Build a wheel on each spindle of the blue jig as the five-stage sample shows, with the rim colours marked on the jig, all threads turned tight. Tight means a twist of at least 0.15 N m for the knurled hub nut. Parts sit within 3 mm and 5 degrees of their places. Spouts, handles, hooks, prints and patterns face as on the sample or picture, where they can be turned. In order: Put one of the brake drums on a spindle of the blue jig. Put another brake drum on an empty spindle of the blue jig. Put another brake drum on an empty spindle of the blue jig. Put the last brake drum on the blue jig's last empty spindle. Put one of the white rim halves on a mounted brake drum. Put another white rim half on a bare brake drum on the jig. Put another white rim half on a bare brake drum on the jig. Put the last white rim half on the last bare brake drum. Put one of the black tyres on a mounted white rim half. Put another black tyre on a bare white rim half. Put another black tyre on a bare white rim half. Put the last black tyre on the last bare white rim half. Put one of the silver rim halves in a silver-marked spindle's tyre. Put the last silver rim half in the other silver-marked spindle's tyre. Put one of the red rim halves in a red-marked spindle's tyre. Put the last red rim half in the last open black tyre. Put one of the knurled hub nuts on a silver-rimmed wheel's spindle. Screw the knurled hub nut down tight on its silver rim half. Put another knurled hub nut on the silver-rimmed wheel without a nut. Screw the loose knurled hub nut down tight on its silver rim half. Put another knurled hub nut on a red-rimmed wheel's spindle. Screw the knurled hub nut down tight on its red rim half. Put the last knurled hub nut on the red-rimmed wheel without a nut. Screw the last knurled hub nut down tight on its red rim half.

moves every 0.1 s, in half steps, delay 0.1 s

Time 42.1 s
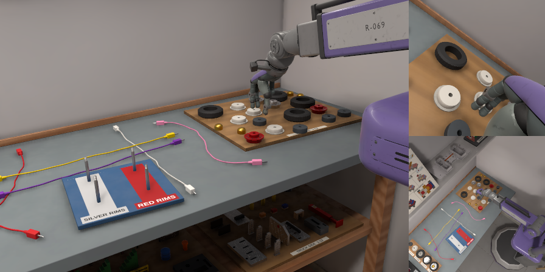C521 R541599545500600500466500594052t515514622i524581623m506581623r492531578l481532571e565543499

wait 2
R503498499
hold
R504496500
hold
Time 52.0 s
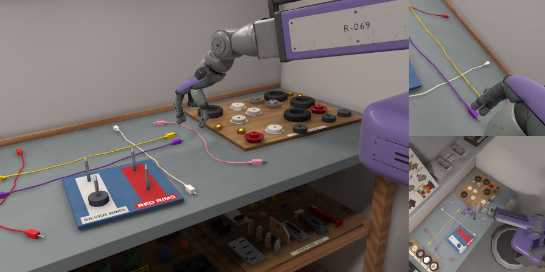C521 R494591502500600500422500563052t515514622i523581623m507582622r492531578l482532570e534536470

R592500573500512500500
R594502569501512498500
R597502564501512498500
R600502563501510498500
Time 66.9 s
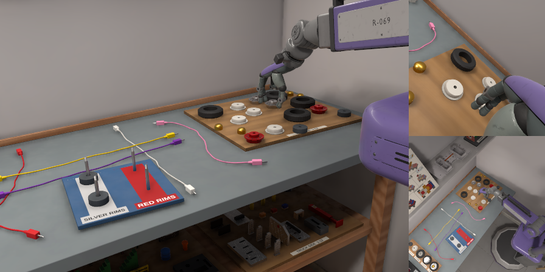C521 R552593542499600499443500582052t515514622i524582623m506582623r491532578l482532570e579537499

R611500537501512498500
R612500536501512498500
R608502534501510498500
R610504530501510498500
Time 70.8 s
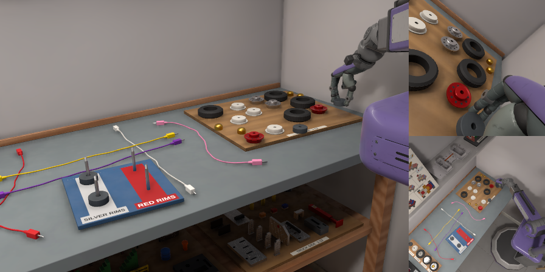C521 R604597558500600500460500592033t515522622i524570623m506570623r492529570l484530560e617541510

R394480489500494500500t500506499i499496499m500497499r500500496l500501499
R392490485499494502500l500501500
R391496478499494502500t501508498l500501501
R392496474501494503500t501511498i500494500m500496499r500501498
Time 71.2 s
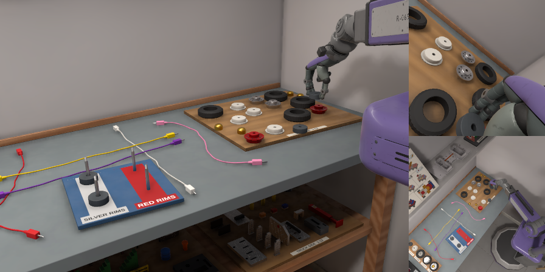C521 R582592556501600500456501590035t515520622i524570623m506570623r492529566l483530557e600537509

R392496469502494501500t502515496i499492499m500494498r500500497l501500500
R396496467t502516496i499491499m500493498
R397496461499494502500t501512497i499493498m500494498
R400494457499494502500t501509498i499494499m500495499
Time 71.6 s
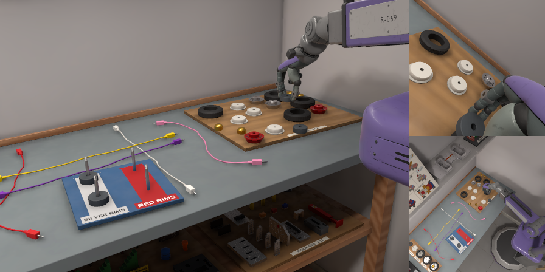C521 R560591551501600500453500588034t515521622i524570623m506570623r492529565l483531557e582536504

R400494453499494502500t501508499i499495499m500496499
R402494449501494503500t501511498i499494499
R405496444501494503500t501512498m500495499
R407496441500494500500
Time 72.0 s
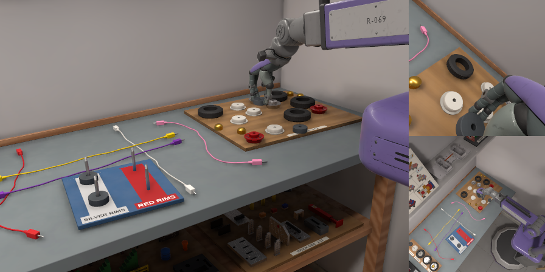C521 R538590541500600500449500586035t515520622i524570623m506570623r492529565l483531557e566536497

R409496437500494500500t501511497
R413494435499494502500t500509498
R416494430499494502500m500496498
R418494426499494502500t500508498i500495499
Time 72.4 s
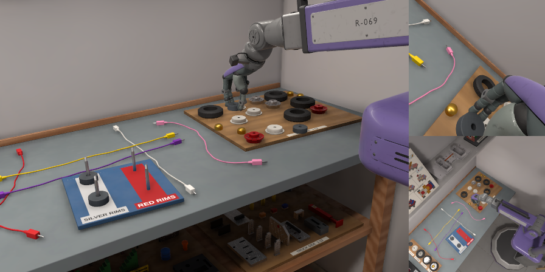C521 R519590528500600500446500584035t515521622i524570623m506570623r492529565l483531557e551535487

R421494423499494502500t501510498
R424494421499494502500t501513497i499493499m500495499
R430496419499494502500t502518496i499491499m500492498
R433496414499494502500t502519495i498490498
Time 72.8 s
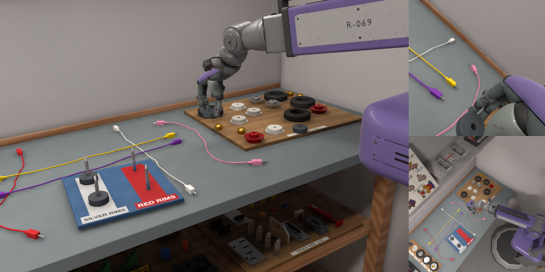C521 R502589513500600500443500582035t515520622i524570623m506570622r492529565l483531557e538534474

R437494412499494502500t502517496
R439494408500494500500t501514497i499492499m500493498
R443494406500494500500t501512497m500494498
R448494405499494502500i499493499
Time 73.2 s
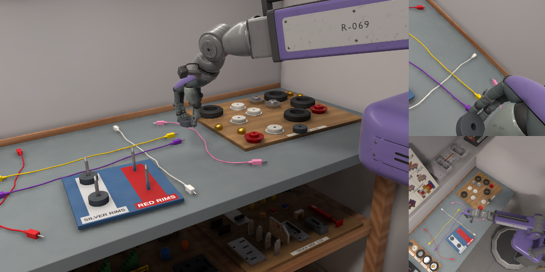C521 R488589494500600501439500579034t515521622i524570623m506570623r492529565l483531557e528534460

R450494401497492501500t501510498i499494499m500495499
R456496400497492501500t501508498i499495499m500496499
R460496398499494502500t501507499m500497499
R465496396499494502500i499496499
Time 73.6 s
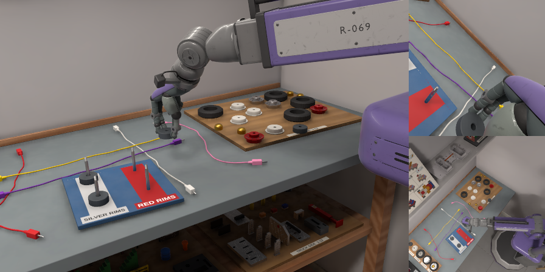C521 R477588474500600500436500576035t515520622i524570623m506570623r492529565l483531557e520533444

R471498402t501510498i499495499
R477500411498494499500t501513497i499494499m500495499
R484504434t501516496i499492499m499494498
R493506458t501516496m499493498
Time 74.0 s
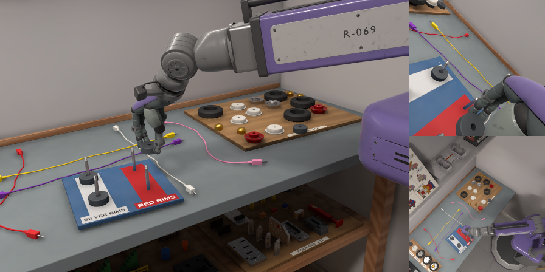C521 R470588453500600501433500574035t515520622i524570623m506570623r492529565l483531557e515533428

R498504480499498502500
Rt501513497
Rt501512498i499493499m500494499
Rt501510498m500495499
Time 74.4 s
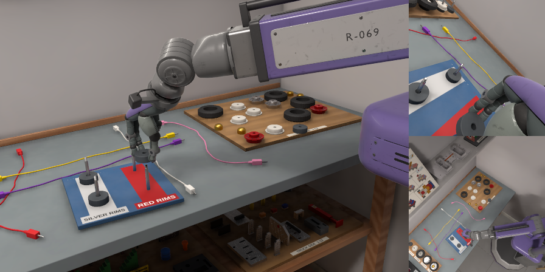C521 R469589447500600500432500573034t515521622i524570623m506570623r492529565l483531557e515534424

Ri500494499
Rt501508498i500495499m501497498
Rt500507499m501497499
R503498502t500506499i499496499l500500501
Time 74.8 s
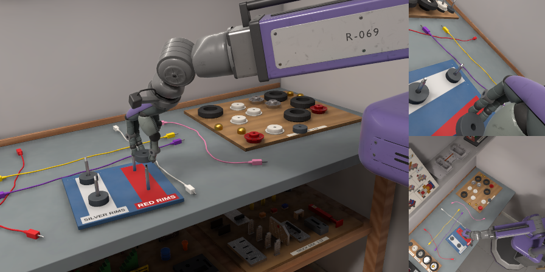C521 R469589447500600500432500573035t515520622i524570623m506570623r492529565l483531557e515534424

Rt501512498i499494499m500495499
Rt501516497i499493499m499494498
Rt501517496i499492499m499493498
Rt501514497
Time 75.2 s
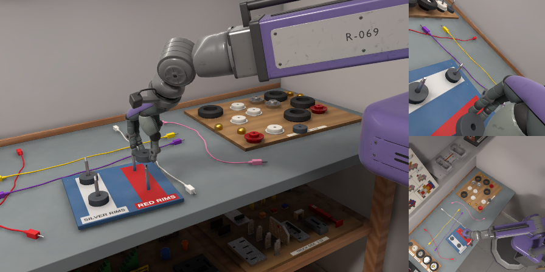C521 R469589448500600500432500573034t515521622i524570623m506570623r492529565l483530557e515534424

R502504501t501511497i499493499m500494498l501501500
R503516502t501509498i499494499m500495499
R502524504t501508498i499495499m500496499
R502526501t501507499m500497499
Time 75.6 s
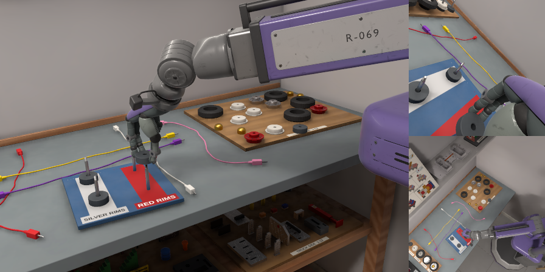C521 R469591448500600500432500573034t515520622i524570623m506570623r492529564l483531557e515535424

R500524500l501500502
R502528501t501510498m500496499
R502536501t501513497i499494499m500495498l500500501
R502546501t501514497
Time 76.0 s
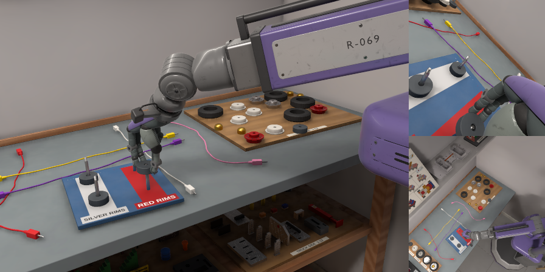C521 R469596448500600500432500573035t515520622i524570623m506570623r492529564l483531557e514540425

R503548499t500507499i500497500m500498500r500500499
R502538501t500499500i501500500m500500501r501500500
R502522501i500501500m500501500r501500500l501500500
R502510501t500499500r499500500
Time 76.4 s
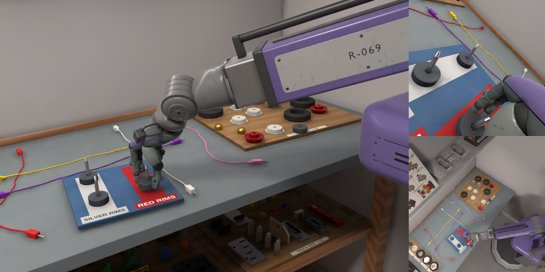C521 R469606448500600500432500573036t515520622i524571623m506570623r493529564l483531557e514548425

Rt500499500i499501500m500501500r499500500
Rt500498500i500501500m500502500
Rt500495500i500505500m500505500l500500501
Rt500493500i500509500m500509500r500500503l500500502
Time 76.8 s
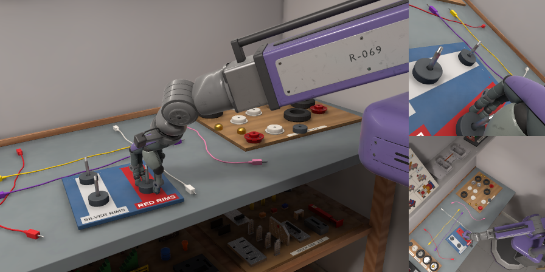C521 R469607448500600500432500573040t515517622i524573623m506572623r492529565l483531557e514549425

Rt500495500r499501509l500500509
Rt500498500l500500506
Rr499501506l500501508
R502488501t500501500r500502504l500501506
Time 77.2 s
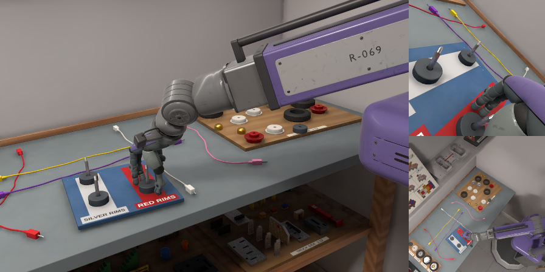C521 R469607448500600500432500573053t515512622i524581623m506580623r492529572l483531563e514549425

R502470504t500502500r500501503l500501506
R506452520500498500500r500501502l500501502
R512440545500494500500l500501502
R519446573500488500500
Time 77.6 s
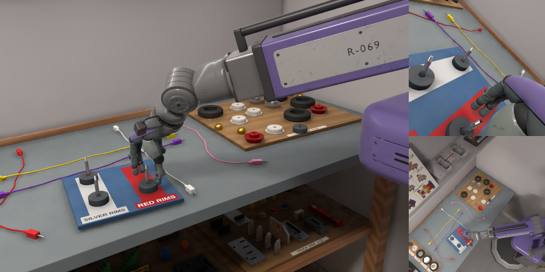C521 R469601451500600500431500572052t515514622i524581623m506581623r491531578l482532569e514545426

R527468594500486500500
R535486604500484500500
R544494604500484500500
R552498602500484500500
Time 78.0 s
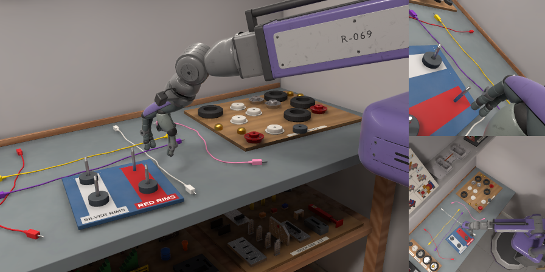C521 R475595470500600499424501565052t515514622i524581623m506581623r491532578l482532570e520539442

R557498598502484501500
R563498593502484501500
R571498591502484501500
R577498585501484498500
